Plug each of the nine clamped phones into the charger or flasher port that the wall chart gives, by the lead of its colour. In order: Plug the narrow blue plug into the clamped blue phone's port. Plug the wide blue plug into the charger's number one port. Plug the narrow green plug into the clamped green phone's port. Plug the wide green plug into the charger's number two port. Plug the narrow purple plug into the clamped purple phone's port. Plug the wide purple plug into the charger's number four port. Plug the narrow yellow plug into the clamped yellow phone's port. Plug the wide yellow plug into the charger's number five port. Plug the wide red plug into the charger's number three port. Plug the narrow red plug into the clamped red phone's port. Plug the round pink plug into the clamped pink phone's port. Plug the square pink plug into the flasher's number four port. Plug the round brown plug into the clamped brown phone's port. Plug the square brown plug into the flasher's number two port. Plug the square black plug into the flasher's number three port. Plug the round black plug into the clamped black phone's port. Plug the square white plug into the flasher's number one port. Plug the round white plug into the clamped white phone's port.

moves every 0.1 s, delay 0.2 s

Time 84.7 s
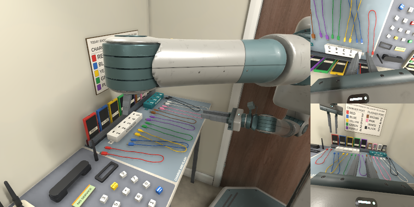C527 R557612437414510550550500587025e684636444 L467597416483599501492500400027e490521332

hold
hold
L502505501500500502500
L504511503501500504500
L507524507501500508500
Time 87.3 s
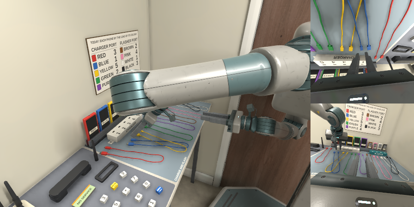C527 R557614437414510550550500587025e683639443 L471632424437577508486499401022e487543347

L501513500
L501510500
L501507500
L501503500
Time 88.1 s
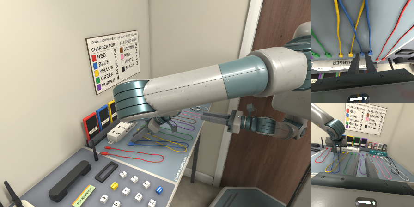C527 R557614437414510550550500587025e683639443 L470639424431571511485500401022e488549350

hold
hold
hold
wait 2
L501498500
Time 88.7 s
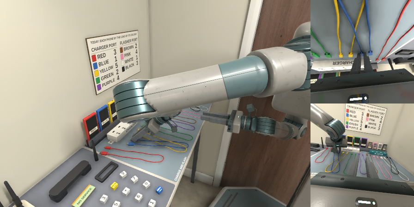C527 R557614437414510550550500587025e683639443 L470640424431571511485500401011e488549350

L501494500
L501489500
L501479500
L501470500
L501461500
L502454500
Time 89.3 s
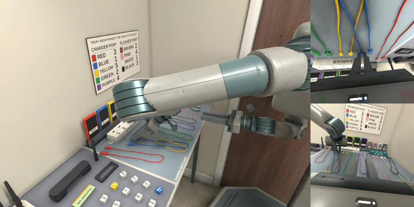C527 R557614437414510550550500587025e683639443 L470637424431571511484500401011e488548349

L501447500
L501441500e499469488
L501435500
L501430500500499500500
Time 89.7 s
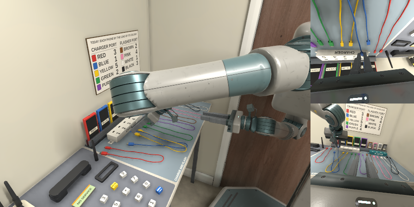C527 R557614437414510550550500587025e683639443 L470624424431571511484500401011e487542345

L499428501500495498500
L495431501499489495500
L491440502499481490500
L488452504499474486500
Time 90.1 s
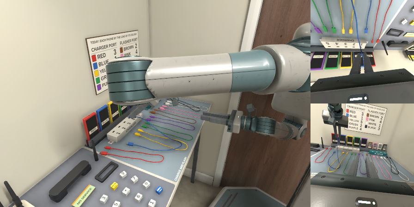C527 R557614437414510550550500587025e683640443 L470603424431572510485500401011e488531341

L486468504501468482500e498476530
L485482505503464481500
L484492504505462480500
L484497504507462481500
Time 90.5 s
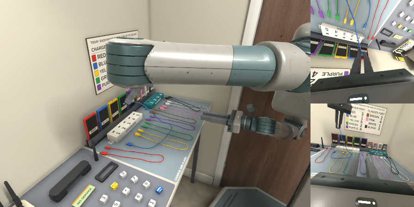C527 R557614437414510550550500587025e683640443 L466587425441580494510500400011e487522347

L484499504510462482500
L485500504512462483500
L485500504514462484500
L486501505515462485500
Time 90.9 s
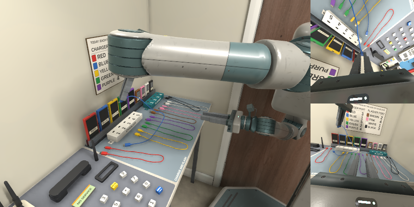C527 R557614437414510550550500587025e683639443 L461585426466592480550500413011e486520355

L486501505517462487500
L486501505518462489500
L486500505520462491500
L486501506520462493500e502509475
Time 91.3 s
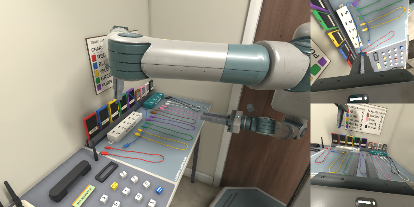C527 R557614437414510550550500587025e683639443 L456586428490598486581500442011e486523356

L486500507521462495500e503509470
L487500508522462497500e504507467
L487501508522462499500e505510464
L487501508522462501500
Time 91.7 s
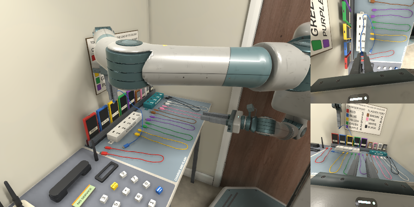C527 R557614437414510550550500587025e683639443 L451586429501600506598500480011e487526349

L487500509522462504500
L487500509522462506500
L486500510521462508500
L486500510520462510500
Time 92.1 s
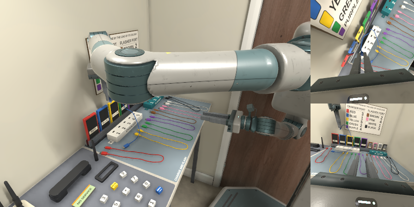C527 R557614437414510550550500587025e683639444 L446587432493596528597501522011e489529337

L486500511518462512500
L486500511517462514500
L487500511515464514500
L487501510513468514500
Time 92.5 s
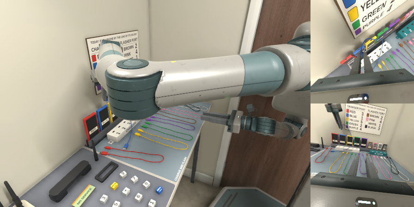C527 R557614437414510550550500587025e683639444 L441588435469586540580501561011e491532328

L488504509509475512500e495510518
L490508508506482509500e495508518
L492514505504489506500
L494517504
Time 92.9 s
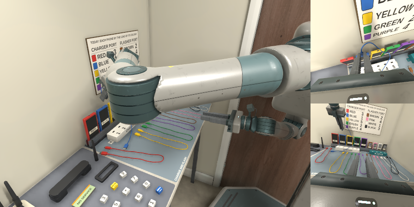C527 R557614437414510550550500587025e683639444 L436589438443574535553500585011e490535331

L495515502
L497511501
L500506501
L501502501
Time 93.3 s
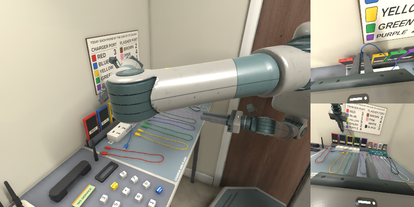C527 R557614437414510550550500587025e683639444 L433594439436570532544500590011e489538335

hold
hold
hold
hold
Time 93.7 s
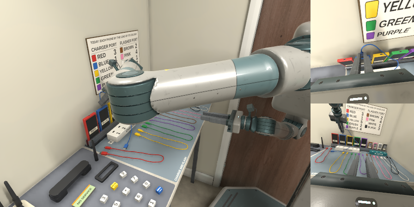C527 R557614437414510550550500587025e683639444 L433596440436570532544500590011e489539335

hold
L501498500
hold
L501497500500500499500
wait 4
L501500500499500501500
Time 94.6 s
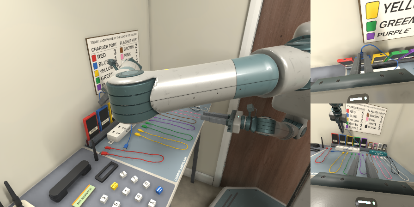C527 R557614437414510550550500587025e683639444 L433596440437571532544499590011e489538335

L502501500
L502503500499499502500
L502503499
L502504499
L502505499
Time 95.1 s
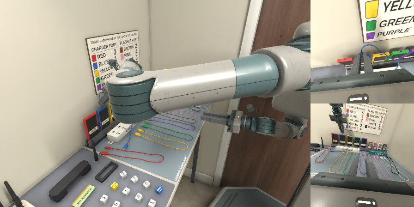C527 R557614437414510550550500587025e683639444 L433596440436570531544501590011e489539336

L502507500
L502509500500500499500
L501511500
R501500500 L501513500499500498500
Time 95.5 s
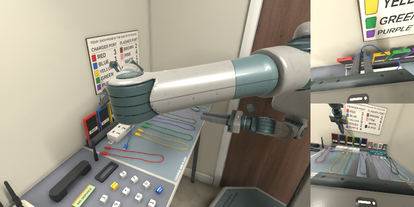C527 R557614437414510550550500587025e683639444 L433598440435570530543501590011e489540336

L500513500499500497500
L500512500499500496500
L501509500499501498500
L501507500499501500500
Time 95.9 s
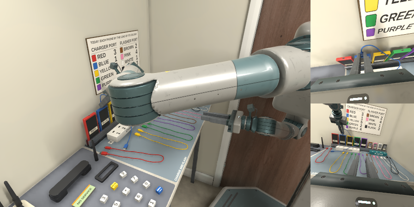C527 R557614437414510550550500587025e683639444 L433600440435570531543501590011e489541336

L501505500
L501502500
L501502500500500499500
hold
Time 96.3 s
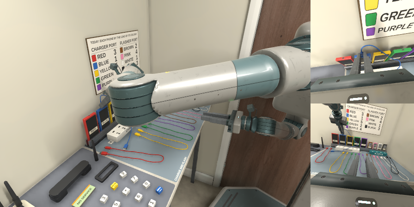C527 R557614437414510550550500587025e683639444 L433600440435569531544501590011e489541336

hold
hold
L501499500
L501497500
hold
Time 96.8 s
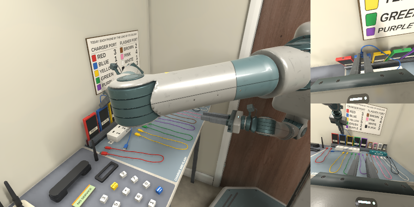C527 R557614437414510550550500587025e683639444 L433600440435569531544500590011e489541336

hold
hold
L501497500500500501516
hold
hold
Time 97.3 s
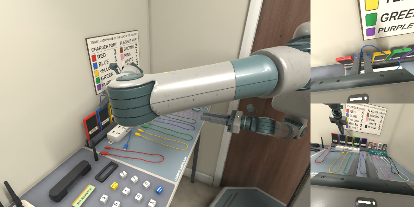C527 R557614437414510550550500587025e683639444 L433600440436570531544500590011e489541336

hold
L503497499
L506495498
L512490494499502498500
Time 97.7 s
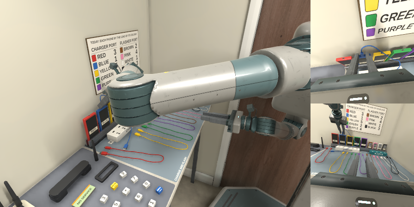C527 R557614437414510550550500587025e683639444 L433599440435570531544501590027e489541336

L521486489498505496500e503488486
L528484483495510492500
L533487478492516487500
L534493475487522482500
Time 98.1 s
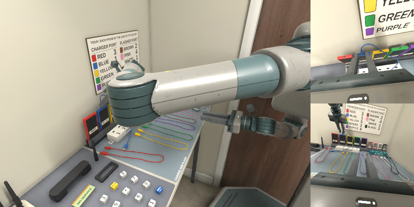C527 R557614437414510550550500587025e683639444 L437597438438571532546501589027e490539333

L531500476484527479500
L527506478481531478500
L524510480478532479500
L522511481476533480500
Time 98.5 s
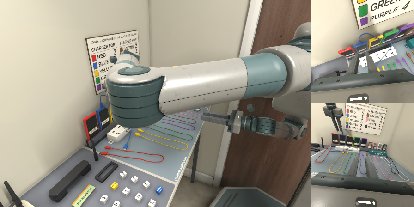C527 R557614437414510550550500587025e683639443 L446595430460585533566502575027e492534326

L521512481474533482500
L520512480473533485500
L519512481472532488500
L519514481470532491500e491495549
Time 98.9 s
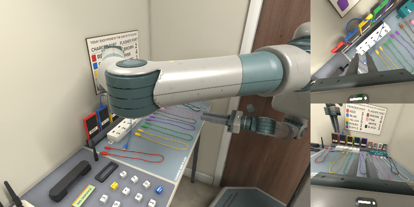C527 R557614437414510550550500587025e683639444 L453599424489598518588501547027e490532331

L518516481469532494500e491497552
L518522482469531497500e494500548
L517532484471530499500e495506547
L514542486475526501500e497515542
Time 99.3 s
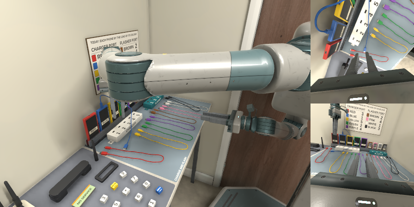C527 R557614437414510550550500587025e683639443 L458604418501599488599501513027e487531345

L511549489480520501500e499520534
L508547492487513502500
L505537496493507501500
L504523498
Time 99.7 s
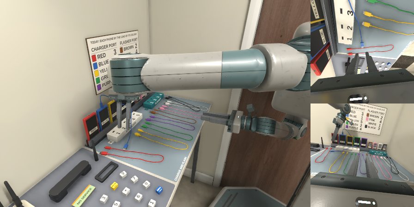C527 R557614437414510550550500587025e683639443 L463618414494592462599500485027e486534358

L502511500
L502504500
hold
hold
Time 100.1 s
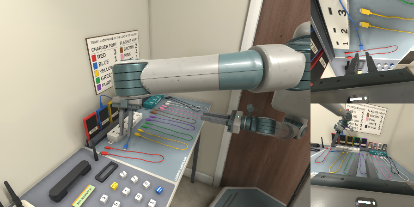C527 R557614437414510550550500587025e683639443 L463626413492591459598500481027e486538362

hold
L501502499496500501500
L501507498491499503500
L500515496482499504500
L499520495476498505500
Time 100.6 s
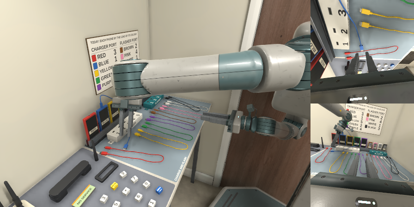C527 R557614437414510550550500587025e683639443 L463627413492590457598500481027e486539362

L500522496477498505500
L501520497483499504500
L501517498
L501515498496500501500
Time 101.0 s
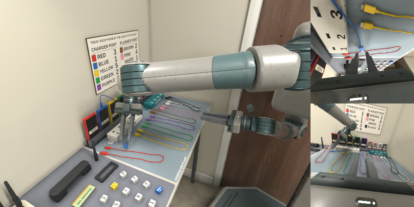C527 R557614437414510550550500587025e683639443 L463633412489577438599500483027e487544377

L501512499
L501509500
L501505501
hold
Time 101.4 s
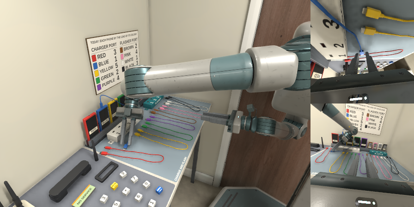C527 R557614437414510550550500587025e683639443 L463638411489574433599500483027e489549383

hold
hold
L501498500500500501473
hold
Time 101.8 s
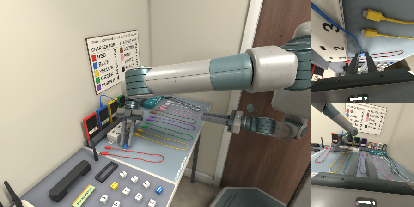C527 R557614437414510550550500587025e683639443 L463639411489574433599500483027e489550383

hold
L502499500500500500500
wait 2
L501498500
L501494500
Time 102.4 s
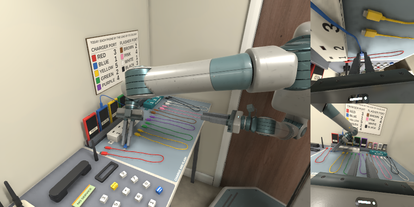C527 R557614437414510550550500587025e683639443 L463639411488574433599500483015e489550383

L501489500
L501479500
L501470500e496479499
L501461500e496467497
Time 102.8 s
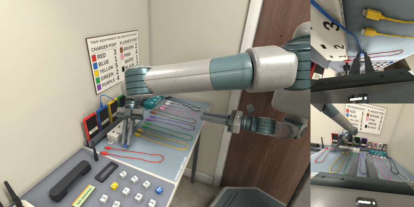C527 R557614437414510550550500587025e683639443 L463638411488574433599500483015e489549383

L501454499500499500500e496463496
Re500497501 L500448500503497499500e496456493
Re500500501 L499445502507493499500e496457485
L497447505514488498500
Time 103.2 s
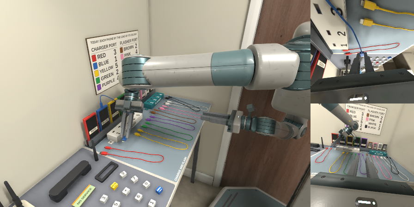C527 R557614437414510550550500587025e683639443 L463626411488574434599501483015e488541382

L495453506520483498500
L493467508526478499500
L491480510530475501500
L490491512533473503500
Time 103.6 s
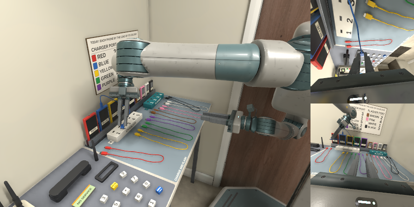C527 R557614437414510550550500587025e683639443 L461610413497583445600501496015e486528374

L490497513534472506500
L490500513533472508500
L490501514533472511500
L490502514532473513500
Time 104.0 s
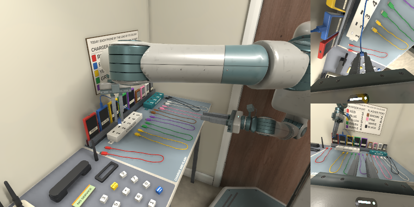C527 R557614437414510550550500587025e683639443 L458608416505597478597501526015e486526356

L490502515531473516500
L490502515529473518500
L489502516528472520500
L489502516526472522500
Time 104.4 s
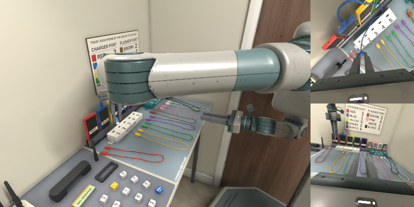C527 R557614437414510550550500587025e683639444 L454609421491599511584502554015e489529337

L489503516525473524500
L490509516522475525500
L491517516519477524500
L493528514515481520500
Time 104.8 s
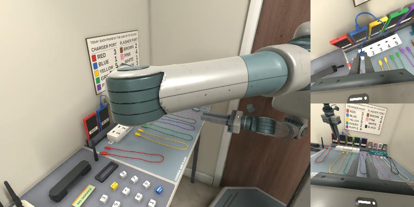C527 R557614437414510550550500587025e683639444 L449610425461587530563502578015e492533325

R501499500 L495537511511486516500
L498535506507491510500
L499528502
L500516500
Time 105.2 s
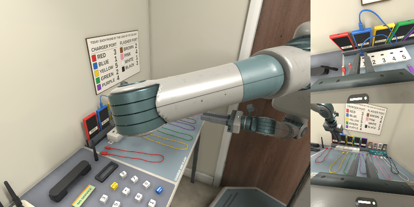C527 R557614437414510550550500587025e683639444 L447619430438572532546501589015e492541328

L501507500
hold
hold
hold
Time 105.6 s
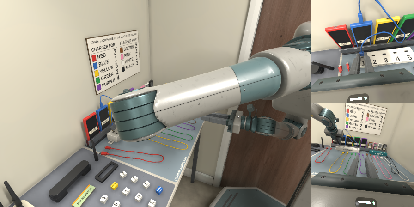C527 R557614437414510550550500587025e683639443 L446625430435569531543500590015e492546330

L501500500500500501500
L501501500
L501502500500501501500
L500502501
L501503501
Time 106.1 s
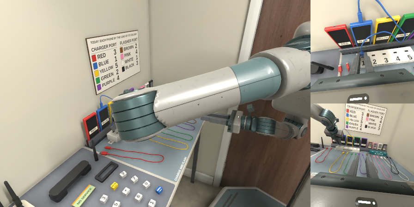C527 R557614437414510550550500587025e683639443 L446626430434569531543500590015e492547330

L501504500e499500503
L501506500e499501503
L501506500e499501503
L501507500500500499500
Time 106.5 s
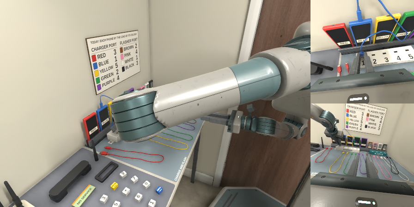C527 R557614437414510550550500587025e683639443 L446627430435569532544500590015e492547331

L501509500499500499500
L501511500499500498500
L501512500
L500511500499500497500
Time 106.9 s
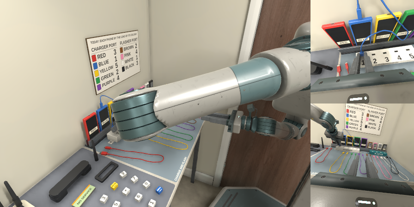C527 R557614437414510550550500587025e683639443 L446629430434568532544500590015e491547331

L500510500499500496500
L501507500499500498500
L501506500499500501500
L501504500
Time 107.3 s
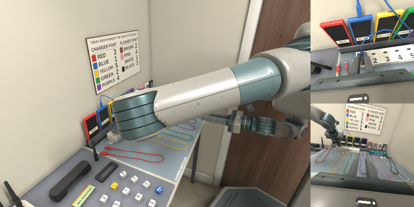C527 R557614437414510550550500587025e683639443 L446630430435569532544500590015e491548332

L501502500500500500500
hold
hold
hold
